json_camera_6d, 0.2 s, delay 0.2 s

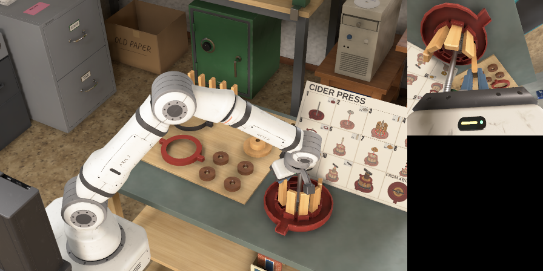R 229 122 1608, -13 41 90, -92 29 -27, 11. Base. Camera 1303, -5 -76 -65
{"arm": {"position": [0.229, 0.122, 1.608], "rotation": [0.372, 0.863, -0.341, -0.919, 0.290, -0.268], "gripper": 0.011}, "base": [0.000, 0.000, 0.000]}

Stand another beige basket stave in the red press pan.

{"arm": {"position": [0.230, 0.135, 1.619], "rotation": [0.371, 0.864, -0.340, -0.919, 0.290, -0.266], "gripper": 0.000}, "base": [0.000, 0.000, 0.000]}
